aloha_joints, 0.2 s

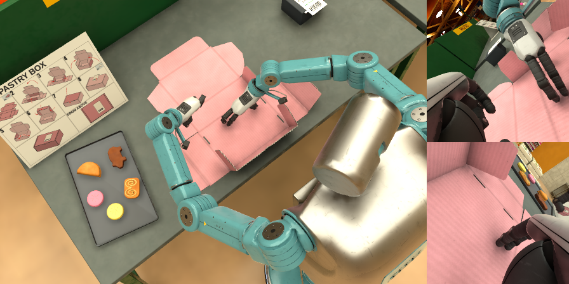R joints 73 22 -81 73 86 -46 -44, 553 -20 15, 15 1 -99, 10 99 3, 96, tips 15 -12 122, 21 99 126, 4 107 125. L joints 58 20 -31 64 79 -69 -63, 625 116 94, 17 -25 -95, -25 93 -28, 26, tips 17 -19 106, 16 -76 107, 6 -44 74. Torso joints 267. Base. Camera -55 454 1527, 35 -20 -91, -61 -79 -6
[1.019, 0.350, -0.542, 1.120, 1.387, -1.203, -1.091, 0.27, 0.017, -0.019, 0.106, 0.016, -0.076, 0.107, 0.006, -0.044, 0.074, 1.266, 0.378, -1.418, 1.279, 1.505, -0.804, -0.776, 1.00, 0.015, -0.012, 0.122, 0.021, 0.099, 0.126, 0.004, 0.107, 0.125, 0.267, 0.000, 0.000, 0.000]

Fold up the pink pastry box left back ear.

[1.024, 0.346, -0.542, 1.108, 1.388, -1.204, -1.097, 0.27, 0.017, -0.019, 0.106, 0.016, -0.076, 0.107, 0.006, -0.043, 0.075, 1.249, 0.368, -1.427, 1.250, 1.507, -0.801, -0.801, 0.89, 0.017, -0.008, 0.123, 0.023, 0.090, 0.128, 0.004, 0.107, 0.125, 0.266, 0.000, 0.000, 0.000]
